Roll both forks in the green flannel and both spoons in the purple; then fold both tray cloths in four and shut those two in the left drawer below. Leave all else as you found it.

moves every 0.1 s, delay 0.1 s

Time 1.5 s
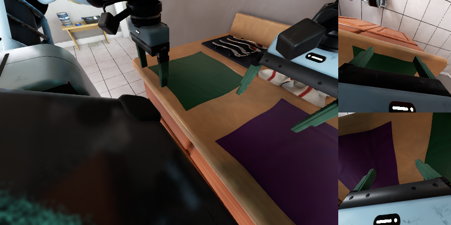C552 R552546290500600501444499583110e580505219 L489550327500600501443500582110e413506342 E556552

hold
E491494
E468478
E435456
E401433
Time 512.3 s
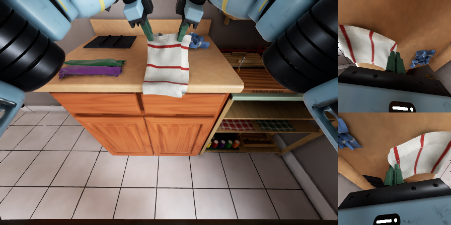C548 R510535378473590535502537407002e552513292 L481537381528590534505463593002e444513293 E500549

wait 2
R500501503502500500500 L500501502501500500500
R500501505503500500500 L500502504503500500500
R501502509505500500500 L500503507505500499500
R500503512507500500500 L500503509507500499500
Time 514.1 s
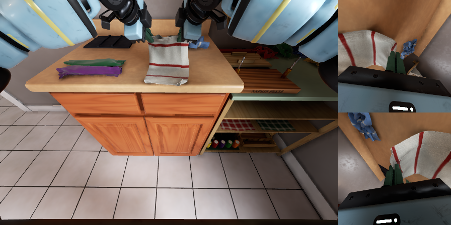C548 R510534377475564572500575434002e585518291 L481536380532564570504426567002e409522290 E500549

R499499484509501500500 L499500487509501500500
R500500484508501500500 L499501487508502499500
R500502484508501500500e511498496 L499503486508501499500
R499504484508501500500 L499503486508501499500
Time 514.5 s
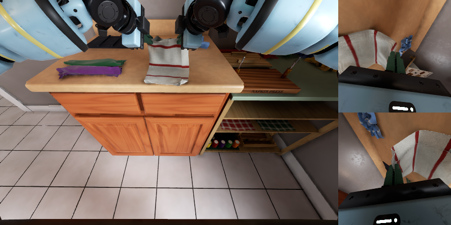C548 R510534370476554581499583444002e591518289 L480536374533554577505417556002e402525288 E500549

R499503484507500500500 L499504486507501499500
R500504484507500499500 L499504486507500499500
R500504484507501499500 L500504486508500499500
R499504484507501500500 L499504486508501499500
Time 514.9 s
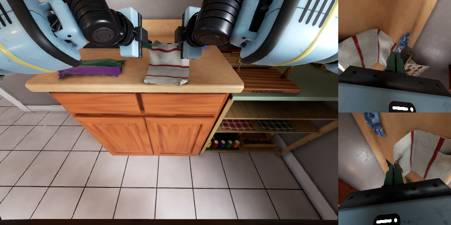C548 R510536363477545586499589454002e595519288 L480538367534545582504412546002e396528285 E500549

R499505485507501500500 L499504486507501499500
R499506486507500500500 L499505487507500499500
R500507487506500500500 L500506488506500499500
R500508487505500500500 L499509489504500499500
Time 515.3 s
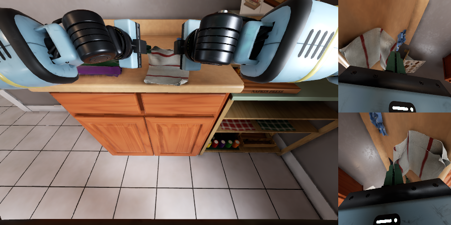C548 R509538356477535591499593463002e597522288 L480540361535535587504407537002e392533283 E500549

R499509488504500499500 L499509489504500499500
R499509489504500499500 L499509489504500500500
R499509489504500500500 L499509489504500500500e494505496
R500509490504500500500 L500508490504500499500e496506497
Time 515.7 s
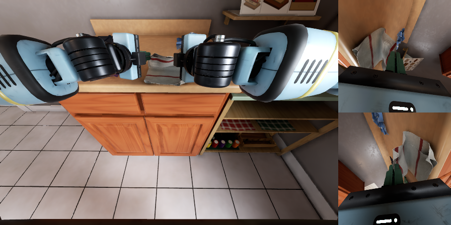C548 R509542351478530593499595469002e598525288 L480543356536530588503405531002e389536282 E500549

R500506493 L500506493
R500504495501500500500 L499505495501500500500
R500502497501500500500
R500501499
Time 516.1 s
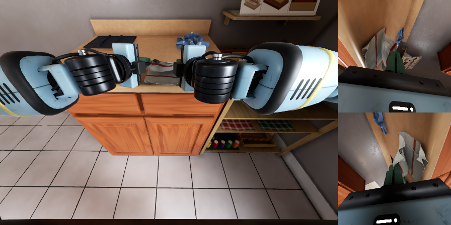C548 R509544348478527594499596472002e598527288 L479546353536527589503404528002e388538281 E500549

hold
hold
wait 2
R500501499 L500501499501500500500
R500503498501500500500e499499500 L500503498
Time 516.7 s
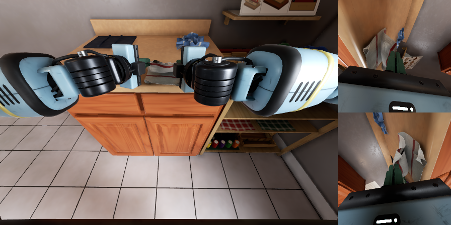C548 R509544348478526594499596473002e598527288 L479546353536527589503404528002e388539281 E500549

R500505497 L500505497502500500500
R499506496502500500500 L500506496502500500500
R499508495502500500500 L500508495502500500500
R500509494502500500500 L499508495503500500500
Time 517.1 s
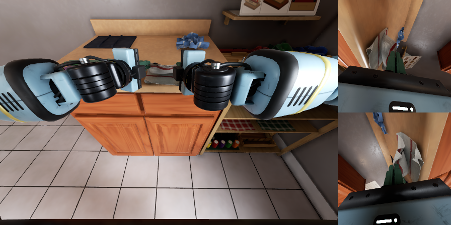C548 R509547347478524594499597475002e598528288 L480548352536525590503403526002e387541281 E500549

R500508495502500500500 L499507496503500499500
R500508495502500500500 L500508495502500499500
R499508495 L500507495
R500508495501500500500 L500507496501500500500
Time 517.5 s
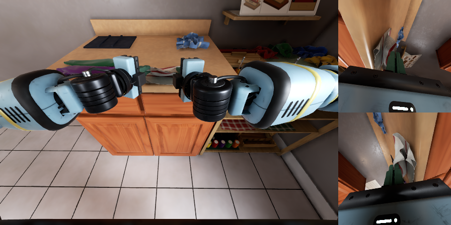C548 R509550344478522595499597477002e598531289 L479552349536522591502403522002e386545280 E500549

R500507496 L500507496501500500500
R500507496501500500500 L500507495
R499506496 L499507495501500500500
R500506496 L499506495
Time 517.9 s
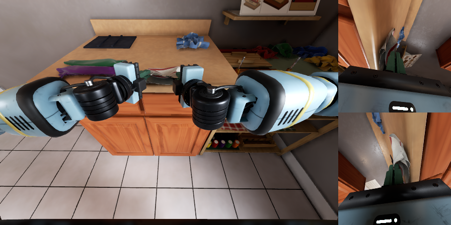C548 R508553342478521595499598478002e598533289 L479555347536521591502402521002e386547279 E500549

R500506496501500500500e500500500 L500506495
R500505495 L500505494
R500504494 L500505493
R500504494 L500504493
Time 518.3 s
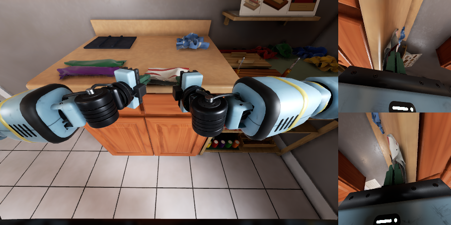C548 R508556341478520595499598479002e597535289 L479558345536520591502402521002e385549278 E500549

R500503495 L500503493
R500503495 L500503494
R500503496 L500502495
R500502497 L500501496
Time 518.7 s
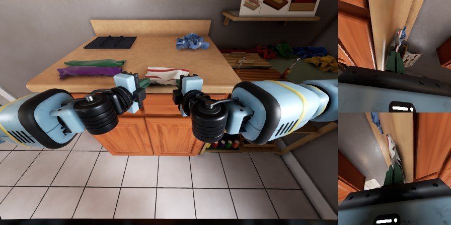C548 R508558338478520595499598479002e597536289 L479559342536520591503402521002e385550278 E500549

hold
hold
hold
hold
R500495502499500500500 L500496502
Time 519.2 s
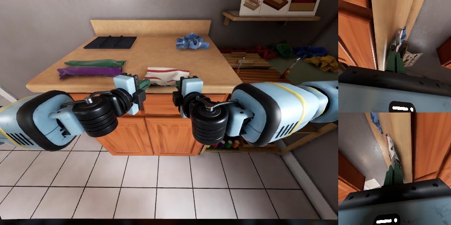C548 R508558338478520595499598479002e597536290 L479559341536520591503402521002e385550278 E500549

R500490504498500500500 L501491504498499500500
R501486506495499500500 L501486505495498501500
R501483508494498500500 L500483507494498501500
R501479510493498500500 L500480508493498501500e504477506
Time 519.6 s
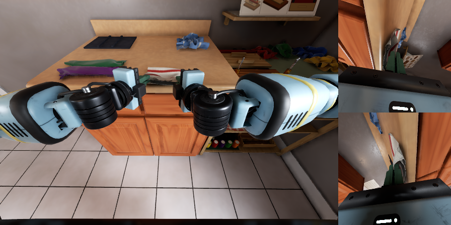C548 R509552340476526594499596473002e599532289 L479554344534526590502404526002e386545280 E500549

R501478510492498500500e504479495 L500479508492498501500e505476506
R501476509492498500500 L500478507492498501500e506476505
R500475507492498500500 L501476506492498501500
R500474505491499500500 L501474504491499501500
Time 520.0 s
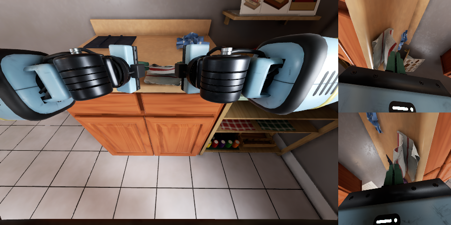C548 R509542344474537589501592462002e600522286 L480543347531536588502407538002e389534282 E500549

R501472503490499500500 L500474502490499501500
R500471500489499500500 L500472500489499501500
R500470498489500500500 L500471498489499502500
R500469497489500500500 L500470496488500502500
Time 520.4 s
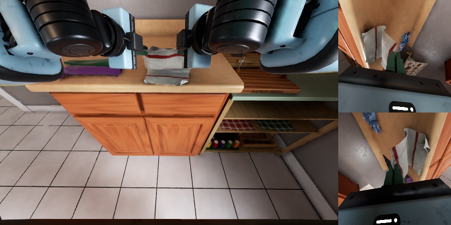C548 R509529344473550582501585448002e599514284 L480531347530550581503414552002e393524283 E500549

R501469496488500500500 L500469495488500501500e511474500
R501469495488500500500 L501469494489500501500e512473499
R500470493489500500500 L501470493489500501500
R500472491490500500500e489480495 L501472491489500501500
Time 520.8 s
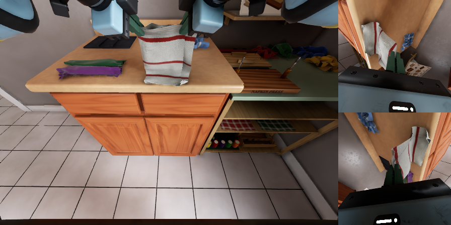C548 R509516342473564572501575434002e595506283 L480518345530564571504425566002e398513283 E500549

R501473490490500499500e489482495 L500473489490500501500
R501474487491500499500e487490500 L500475487491499501500
R501476485491500500500e487494502 L501477485491499500500
R501479485491501500500 L501480485491500501500
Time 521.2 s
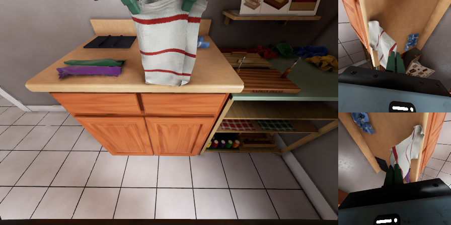C548 R510505337473574562502565424002e590500282 L480506339529573561504435576002e404505282 E500549

R501484485491501500500 L500484485491500501500
R501492487493500500500 L500492487493500501500
R500502490494500500500 L500502490494500500500
R500514493495500500500 L500514494495499500500
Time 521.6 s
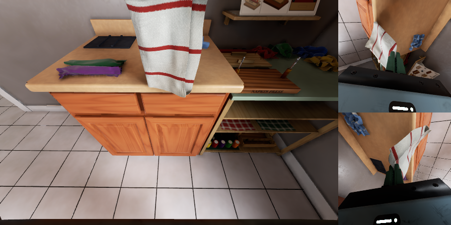C548 R510501331474580554501556417002e587497282 L481503334529580553505444583002e407501282 E500549

R500523496496500500500 L499522496496499500500
R500528498497500500500 L500528497497500500500
R500529499497500500500 L500530499497501500500
R500529501497500500500 L500529502497500501500e493512502
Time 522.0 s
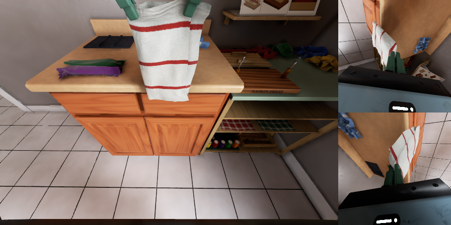C548 R510512330474583550501552414002e590503284 L481514332529582549505448585002e404507283 E500549

R500527504496500500500e505512504 L500526505497500501500
R500524508496500500500e502510504 L500523507496500500500
R500522512496500500500e499510505 L500522511496500500500
R500520515496500500500 L500520514496500500500
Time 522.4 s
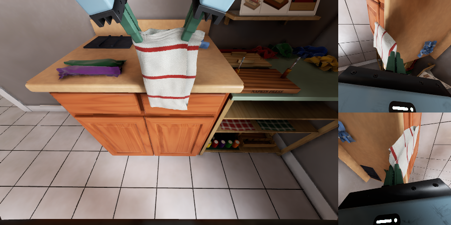C548 R510523333474585545501547412002e591508286 L481525335528585544505453588002e403512285 E500549

R500518516496500500500 L500518514496500500500
R500517516496500500500 L500516514496500500500
R500515517497500500500 L500515515496500500500
R500512518497500500500 L500512517497499500500
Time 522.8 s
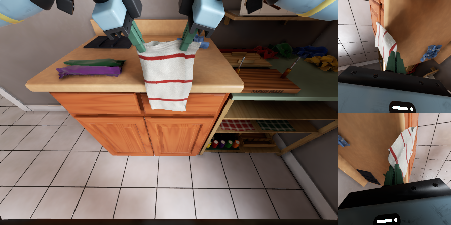C548 R510530340474588540501542409002e589513288 L481532342528588539505458591002e405516287 E500549

R500509518498499500500 L500509517498499500500
R500506518498499500500 L500506517498499500500
R499504519 L500504517498499500500
R499504520498499500500 L500503517
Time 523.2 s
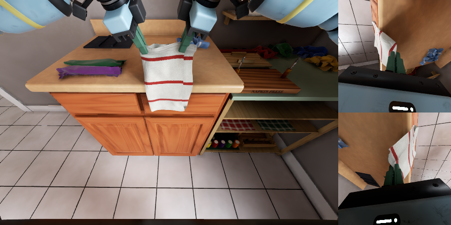C548 R510533348473589537502539408002e585515290 L480535349527589536504461592002e409517289 E500549

R500504519 L500503518498499500500
R500503519499499500500 L500503518
R500503519499499500500 L501503517498499500500
R500503519498500500500 L500502518
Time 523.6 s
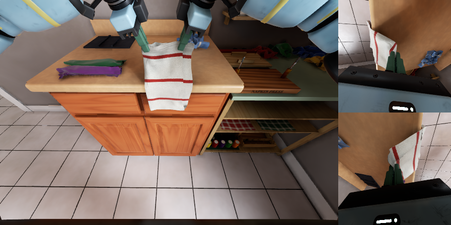C548 R510535357473590534504536407002e579516292 L480537357527590534503464593002e414518291 E500549

R499502519498500500500 L500502518499499500500
R499501519e484496500 L500501517
R500501518501499500500 L500501516
R500500517 L500500516501500500500
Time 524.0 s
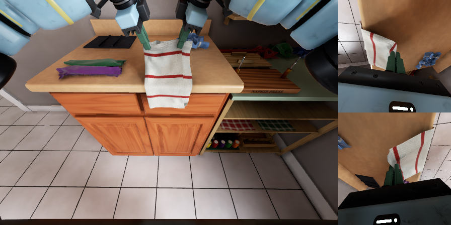C548 R509536365473591532505535406002e572515293 L480538364527590534502465594002e420518293 E500549

R500500517502500500500 L500500516502500500500
R500499517 L500499516502500500500
R500499516503500500500 L500499516502500500500
R499499516 L501499516502500500500
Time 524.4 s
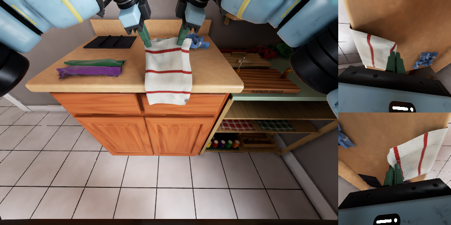C548 R509536372472590535505537407002e565515293 L480538371527590536502462593002e426517293 E500549

R500499516502501500500 L501499515502500500500
R499499515502501500500 L501499514502500500500
R500499514502500500500 L500498513502500500500
R500499511502500500500 L500499511
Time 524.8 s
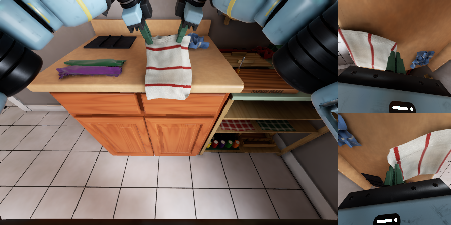C548 R509536378472589537505540408002e554514292 L480538378527589538502460592002e432516294 E500549

R500500508 L500500508501500500500
L500500504
hold
hold
